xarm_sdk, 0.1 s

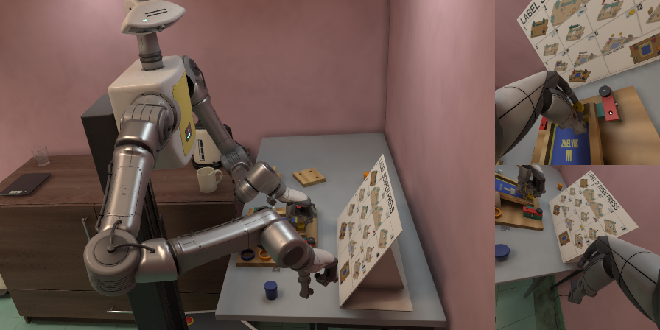R 464 -442 151, 0 0 -100, 74 67 0, 17, tips 16 27 122, 17 75 123, 7 47 80, -11 43 71. L 450 -67 77, 0 1 -100, -97 -24 0, 9, tips 17 -34 122, 18 -70 123, 7 -47 78, -10 -43 69. Base. Camera 399 -1259 922, -7 89 -45, 99 3 -11
right.set_servo_cartesian([464.5, -441.5, 151.2, -179.9, 0.2, 132.3])
right.set_gripper_position(141)
right.move_thumb(15.9, 27.4, 121.8)
right.move_index(17.3, 74.6, 123.2)
right.move_middle(6.9, 46.9, 79.9)
right.move_ring(-10.7, 43.4, 71.2)
left.set_servo_cartesian([449.6, -67.0, 76.8, -179.8, 0.4, -76.2])
left.set_gripper_position(71)
left.move_thumb(16.9, -33.8, 121.9)
left.move_index(17.9, -70.4, 123.5)
left.move_middle(7.0, -46.9, 77.9)
left.move_ring(-10.5, -43.5, 69.1)
base.move(0.0, 0.0, 0.0)

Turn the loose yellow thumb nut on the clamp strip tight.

right.set_servo_cartesian([464.6, -441.8, 151.2, -179.9, 0.2, 132.3])
right.move_thumb(16.5, 28.0, 121.8)
right.move_index(16.9, 74.6, 123.2)
right.move_middle(6.9, 46.9, 80.0)
right.move_ring(-10.7, 43.4, 70.8)
left.set_servo_cartesian([449.7, -66.9, 78.0, -179.8, 0.5, -79.4])
left.set_gripper_position(0)
left.move_thumb(17.4, -39.5, 119.8)
left.move_index(18.9, -63.0, 121.0)
left.move_middle(7.0, -46.9, 75.0)
left.move_ring(-10.5, -43.5, 66.2)
base.move(0.1, 0.0, 0.0)
